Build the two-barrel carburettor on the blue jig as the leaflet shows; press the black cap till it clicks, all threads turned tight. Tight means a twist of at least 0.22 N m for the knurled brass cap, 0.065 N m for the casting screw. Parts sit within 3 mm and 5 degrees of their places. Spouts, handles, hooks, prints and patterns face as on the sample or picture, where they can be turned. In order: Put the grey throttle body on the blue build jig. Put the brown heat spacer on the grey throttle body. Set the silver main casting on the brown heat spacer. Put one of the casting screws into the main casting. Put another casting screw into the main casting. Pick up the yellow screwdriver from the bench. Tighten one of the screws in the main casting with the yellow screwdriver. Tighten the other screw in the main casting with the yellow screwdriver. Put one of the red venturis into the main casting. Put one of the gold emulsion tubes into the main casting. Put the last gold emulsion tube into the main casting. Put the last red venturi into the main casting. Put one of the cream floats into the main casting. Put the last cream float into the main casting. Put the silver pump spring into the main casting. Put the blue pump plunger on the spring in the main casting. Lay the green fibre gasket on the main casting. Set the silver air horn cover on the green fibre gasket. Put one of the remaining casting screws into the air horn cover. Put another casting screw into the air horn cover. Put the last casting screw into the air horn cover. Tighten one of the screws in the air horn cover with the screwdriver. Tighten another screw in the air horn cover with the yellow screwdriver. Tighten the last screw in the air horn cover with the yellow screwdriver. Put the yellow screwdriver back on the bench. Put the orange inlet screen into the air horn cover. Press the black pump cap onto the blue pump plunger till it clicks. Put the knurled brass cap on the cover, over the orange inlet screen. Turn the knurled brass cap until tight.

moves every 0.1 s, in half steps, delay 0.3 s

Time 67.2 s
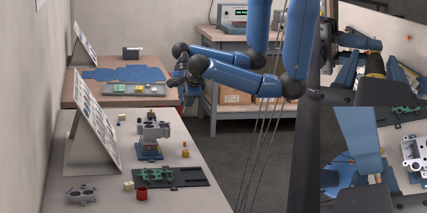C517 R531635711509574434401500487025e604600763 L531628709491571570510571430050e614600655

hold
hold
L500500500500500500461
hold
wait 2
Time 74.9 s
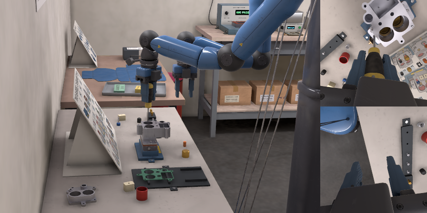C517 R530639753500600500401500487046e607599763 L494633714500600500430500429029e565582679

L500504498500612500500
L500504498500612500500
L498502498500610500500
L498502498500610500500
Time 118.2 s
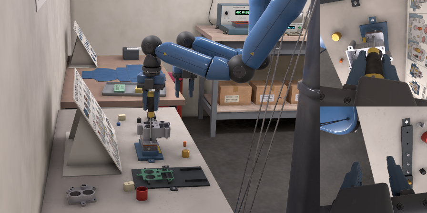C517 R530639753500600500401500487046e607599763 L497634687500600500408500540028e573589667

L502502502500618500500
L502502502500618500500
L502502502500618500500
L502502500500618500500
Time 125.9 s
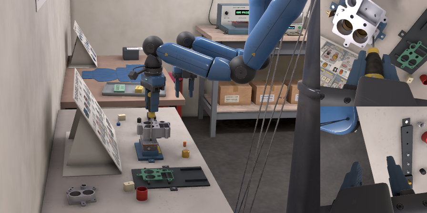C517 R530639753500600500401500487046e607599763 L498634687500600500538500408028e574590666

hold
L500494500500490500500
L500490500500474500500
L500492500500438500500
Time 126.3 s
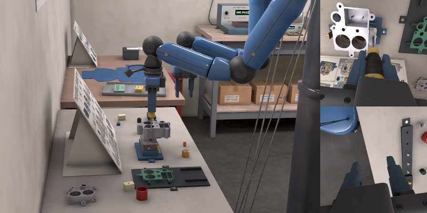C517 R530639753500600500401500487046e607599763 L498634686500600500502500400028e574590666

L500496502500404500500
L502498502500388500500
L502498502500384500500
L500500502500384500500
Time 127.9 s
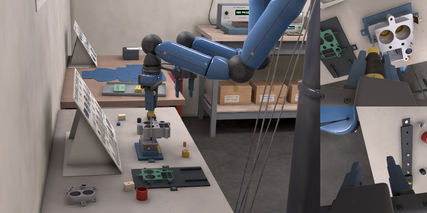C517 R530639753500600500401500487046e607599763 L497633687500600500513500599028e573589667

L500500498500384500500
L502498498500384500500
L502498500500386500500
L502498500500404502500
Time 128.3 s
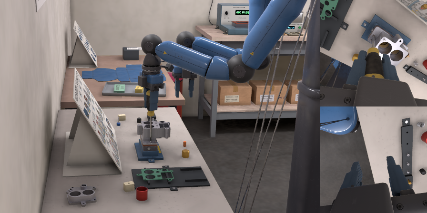C517 R530639753500600500401500487046e607599763 L497633687500600500432500573028e572589667

L500500500500428502500
L500504500500460500500
L502506500
L500506500
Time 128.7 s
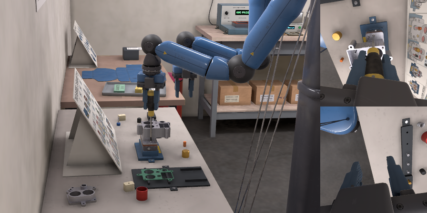C517 R530639753500600500401500487046e607599763 L497632687500600500400500505028e573589666

L500506500500500500500
hold
hold
L500502500500550500500
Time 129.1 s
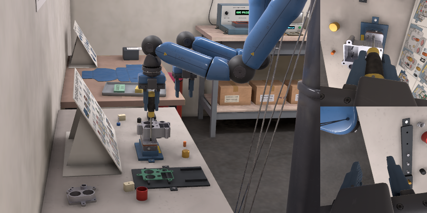C517 R530639753500600500401500487046e607599763 L497634687500600500400500493028e573589666

L500502500500600500500
L500502502500616500500
L500502502500618500500
L500502502500620500500
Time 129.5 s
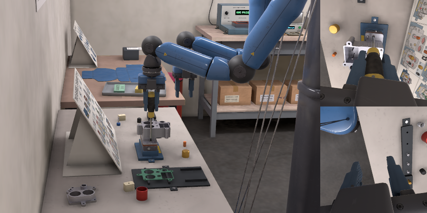C517 R530639753500600500401500487046e607599763 L497634687500600500400500508028e573589666

L500502502500620500500
L500502502500620500500
L502502502500618500500
L502502502500618500500
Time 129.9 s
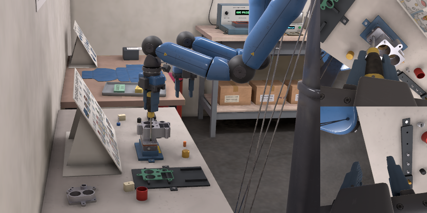C517 R530639753500600500401500487046e607599763 L497634687500600500453500588028e573589667

L502502500500620500500
L502502500500620498500
L502502500500620498500
L502502500500618500500
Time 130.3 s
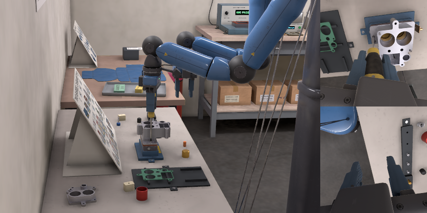C517 R530639753500600500401500487046e607599763 L497634687500600500539501592028e573589667

L502502500500618500500
L502502500500618500500
L502502500500618500500
L502502498500618500500
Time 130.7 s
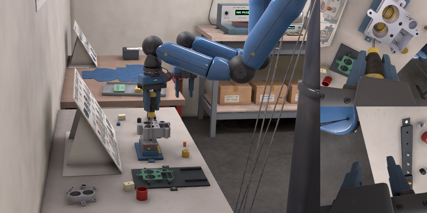C517 R530639753500600500401500487046e607599763 L497634687500600500596500527028e573589666

L500502498500618500500
L500502498500618498500
L500502498500614500500
L500502498500600500500
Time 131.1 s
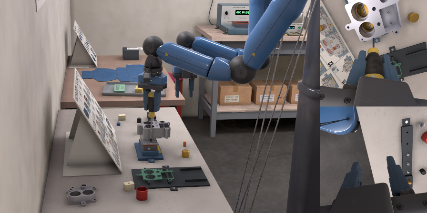C517 R530639753500600500401500487046e607599763 L498634687499600500581500441028e574590666

L500502500500580500500
L500502500500544500500
L500502500500514500500
hold
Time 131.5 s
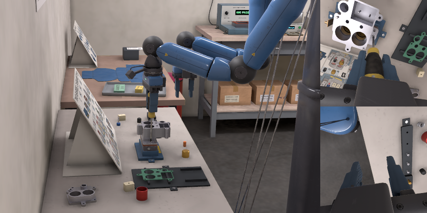C517 R530639753500600500401500487046e607599763 L498634686500600500521500402028e574590666

hold
L500494500500490500500
L500490500500474500500
L500490500500436500500
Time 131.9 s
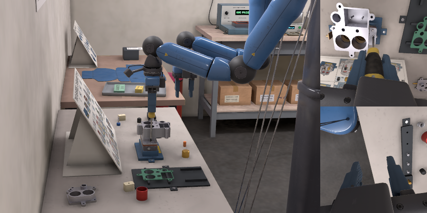C517 R530639753500600500401500487046e607599763 L498634686500600500501500400028e574590666

L502496502500402500500
L502498502500388500500
L500500502500384500500
L500498502500384500500
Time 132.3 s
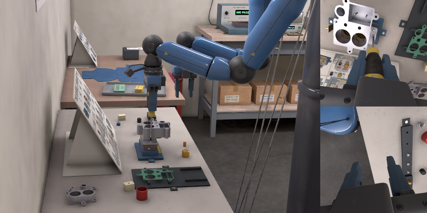C517 R530639753500600500401500487046e607599763 L498633686500600500535500406028e573589666

L500498502500384500500
L498500502500384500500
L498500502500384500500
L500500500500384500500
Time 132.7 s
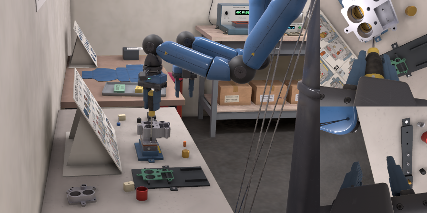C517 R530639753500600500401500487046e607599763 L498633687500600500590500457028e573589666

L500498500500384500500
L500498500500384500500
L498500500500382500500
L498500500500382500500
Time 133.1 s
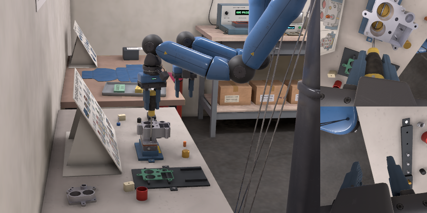C517 R530639753500600500401500487046e607599763 L497633687500600500585500552028e573589667

L498498498500384500500
L500498498500384502500
L500498500500384502500
L500500500500384500500
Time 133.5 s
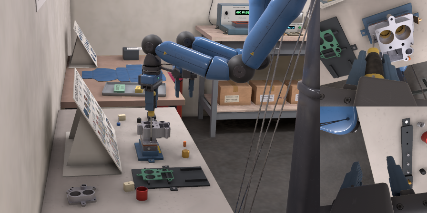C517 R530639753500600500401500487046e607599763 L497633687500600500513500599028e572589667

L500500498500384500500
L500498498500384500500
L502498498500386500500
L502500498500404500500
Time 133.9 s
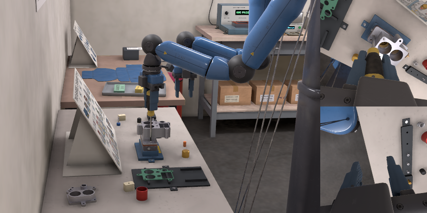C517 R530639753500600500401500487046e607599763 L497633687500600500432500573028e573589667

L500500500500428500500
L500502500500460500500
L500506500
L502508500
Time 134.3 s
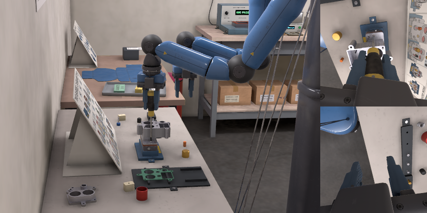C517 R530639753500600500401500487046e607599763 L497633686500600500400500505028e572589666

L502506500
hold
hold
L500502500500548500500
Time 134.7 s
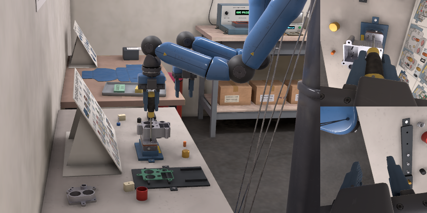C517 R530639753500600500401500487046e607599763 L497634687500600500400500493028e573589666

L500502500500594500500
L500502502500612500500
L500502502500614500500
L500502502500614500500
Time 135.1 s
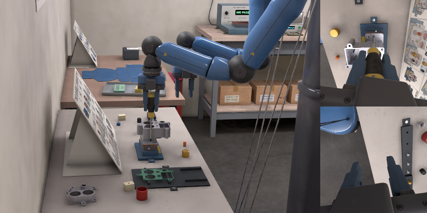C517 R530639753500600500401500487046e607599763 L497634687500600500404500528028e573589666

L500502502500614500500
L500502502500614500500
L500502500500614500500
L502502500500616500500
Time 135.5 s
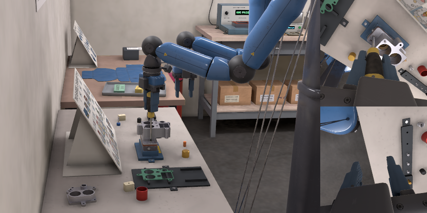C517 R530639753500600500401500487046e607599763 L497634687500600500458500591028e573589667

L502502500500616500500
L502502502500614500500
L502502500500614498500
L502502500500614500500
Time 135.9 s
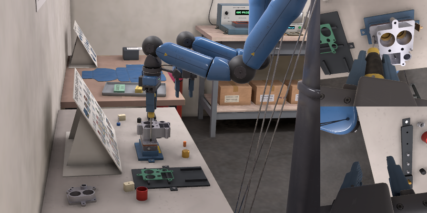C517 R530639753500600500401500487046e607599763 L497634687499600500531500595028e573589666

L502502500500614500500
L502502500500614500500
L502502500500614500500
L502502500500614500500
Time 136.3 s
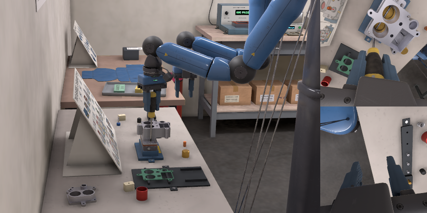C517 R530639753500600500401500487046e607599763 L497634687500600500592500538028e573589666

L500502500500614498500
L500502500500614498500
L500502498500612500500
L502502498500602500500
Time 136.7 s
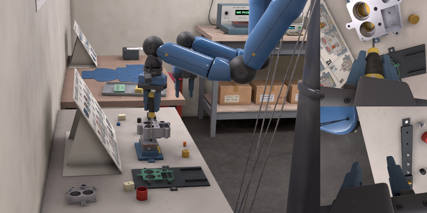C517 R530639753500600500401500487046e607599763 L498634687500600500584500446028e573590666

L500502498500590500500
L500502500500568500500
L500502500500546500500
L500502500500524500500
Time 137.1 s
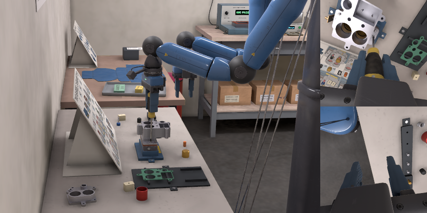C517 R530639753500600500401500487046e607599763 L498634687500600500523500403028e574590666

hold
hold
L500500500500492500500
L500498500500486500500
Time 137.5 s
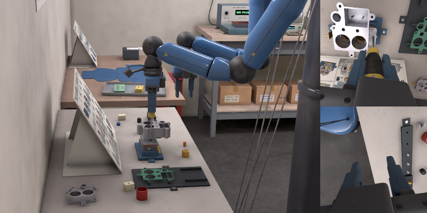C517 R530639753500600500401500487046e607599763 L497634687500600500502500400028e574590666

L500494500500488500500
L500488500500484500500
L500490500500446500500
L502498502500406500500
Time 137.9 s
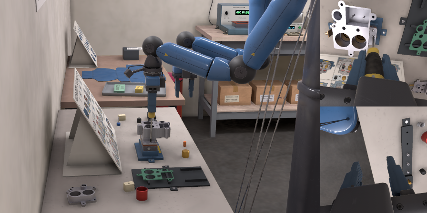C517 R530639753500600500401500487046e607599763 L497634686500600500508500400028e574590666

L502500502500388500500
L500500502500384500500
L500498502500384500500
L500498502500384500500
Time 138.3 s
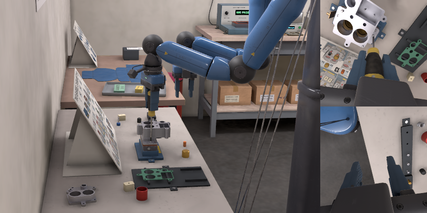C517 R530639753500600500401500487046e607599763 L498633687500600500563500423028e573589666

L500500500500384500500
L498500500500384500500
L498500500500384500500
L500498502500384500500
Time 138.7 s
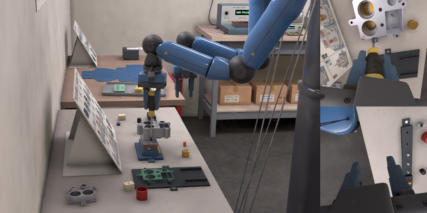C517 R530639753500600500401500487046e607599763 L498633687500600500600500500028e573589667

L500498500500384500500
L498498500500384500500
L498500500500384500500
L500500500500384500500
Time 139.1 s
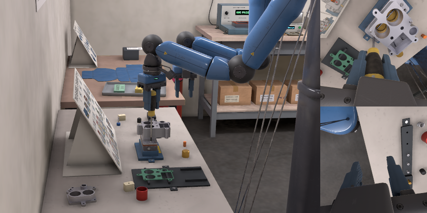C517 R530639753500600500401500487046e607599763 L497633687500600500564500577028e573589667

L500498498500384502500
L500498498500382502500
L500500498500384500500
L500500498500384500500
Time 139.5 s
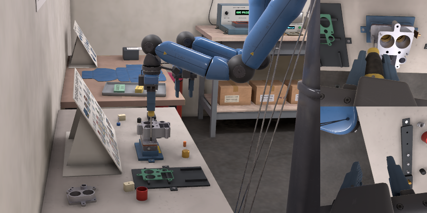C517 R530639753500600500401500487046e607599763 L497633687500600500481500598028e573589667

L500498498500384500500
L502498500500386500500
L502500500500404500500
L502500500500428500500
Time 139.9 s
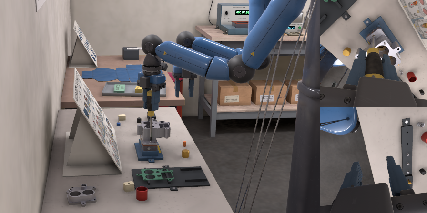C517 R530639753500600500401500487046e607599763 L497633687500600500412500547028e573589667

L500502498500460500500
L500506500
L500508500
L500506500
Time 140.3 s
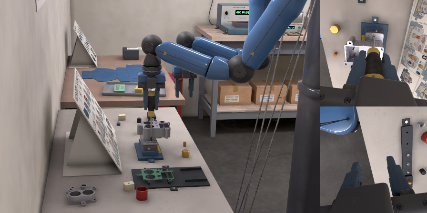C517 R530639753500600500401500487046e607599763 L497633686500600500400500494028e573589666

hold
hold
L500502500500546500500
L500502500500594500500
L500502500500612500500
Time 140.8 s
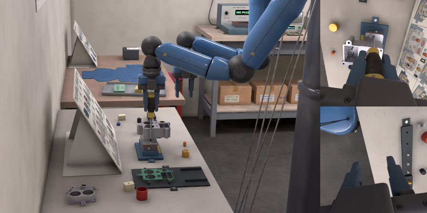C517 R530639753500600500401500487046e607599763 L497634687500600500400500493028e573589666

L500502500500614500500
L500502502500614500500
L500502502500616500500
L500502502500616500500
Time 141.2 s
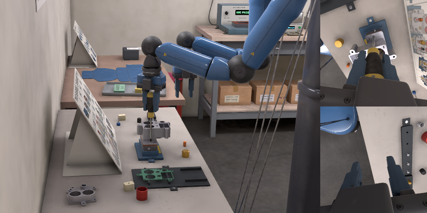C517 R530639753500600500401500487046e607599763 L497634687500600500417500556028e573589666

L502502502500612500500
L502502500500604500500
L502502500500592500500
L500502500500570500500
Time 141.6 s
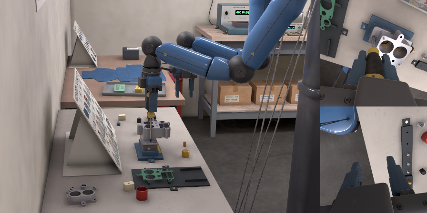C517 R530639753500600500401500487046e607599763 L497634687500600500487500599028e573589667

L500502500500548500500
L500502500500526500500
hold
hold
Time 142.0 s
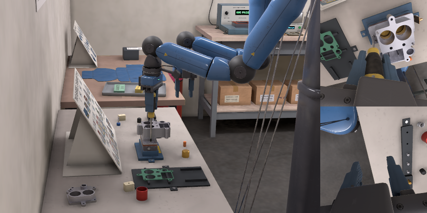C517 R530639753500600500401500487046e607599763 L497634687500600500544500590028e573589666

L500502502500532500500
L502502502500558500500
L502502500500552500500
L500502500500536500500
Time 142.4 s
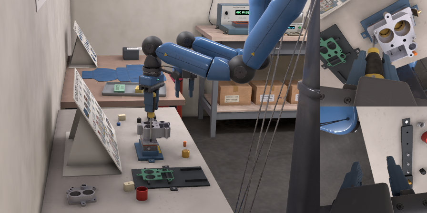C517 R530639753500600500401500487046e607599763 L497634687500600500553500585028e573589666

L500502500500522500500
hold
hold
L500502500500530500500
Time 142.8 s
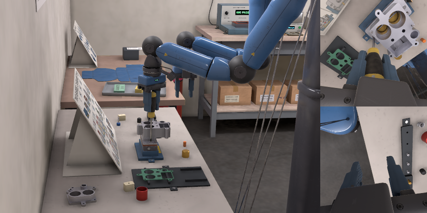C517 R530639753500600500401500487046e607599763 L497634687500600500576500565028e573589666

L502502500500556500500
L502502500500552500500
L500502500500538500500
L500502500500522500500
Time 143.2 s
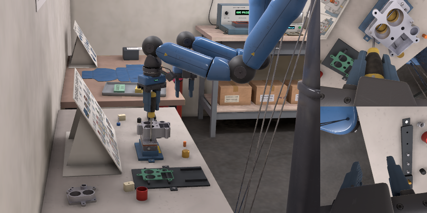C517 R530639753500600500401500487046e607599763 L497634687500600500586500551028e573589666

hold
hold
L500502500500532500500
L502502500500558500500
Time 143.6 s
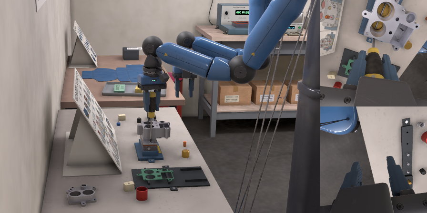C517 R530639753500600500401500487046e607599763 L497634687500600500595500531028e573589666

L502502500500556500500
L500502500500544500500
L500502502500530500500
hold
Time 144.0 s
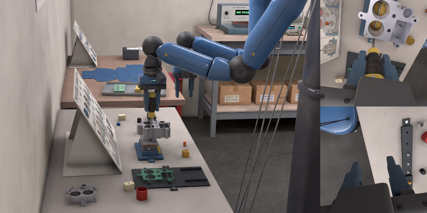C517 R530639753500600500401500487046e607599763 L497634687500600500600500510028e574590666

hold
L500500502500486498500
L500498500500464498500
L500498500500464500500
